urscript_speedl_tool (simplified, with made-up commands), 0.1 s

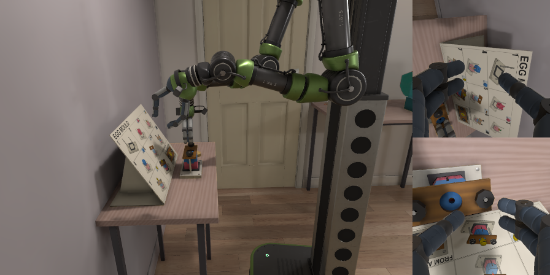R -89 405 1080, 1 95 -30, 1 -30 -95, 39, tips 0 -28 145, 12 27 146, -12 28 146. L -138 234 821, -55 83 5, -82 -55 16, 39, tips 0 29 146, 12 -27 147, -12 -27 147. Camera 1362, -1 35 94, 100 4 0

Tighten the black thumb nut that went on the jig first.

right: speedl(in_tool([-0.006, 0.019, 0.008, 0.19, 0.32, -1.45]), a=5)
right: rq_move(176)
right: set_thumb([0.000, 0.000, 0.000])
right: set_index([0.000, 0.000, 0.000])
right: set_middle([0.000, 0.000, 0.000])
left: speedl(in_tool([0.000, 0.000, 0.000, 0.00, 0.00, 0.00]), a=5)
left: rq_move(176)
left: set_thumb([0.000, 0.000, 0.000])
left: set_index([0.000, 0.000, 0.000])
left: set_middle([0.000, 0.000, 0.000])
